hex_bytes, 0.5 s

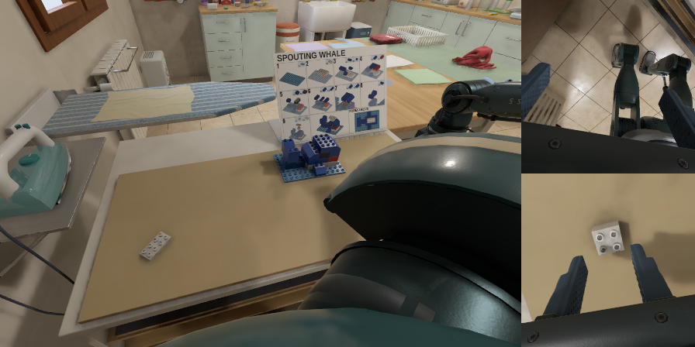R 405 409 444, -1 100 1, -88 0 -48, 44. L -391 181 -91, 0 100 0, 71 0 71, 110. Base. Head -45 43. Camera 1307, 0 68 74, 100 0 0

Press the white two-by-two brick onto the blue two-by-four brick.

8138029DF7FB8027D1A42800800800800800800000800800800800800
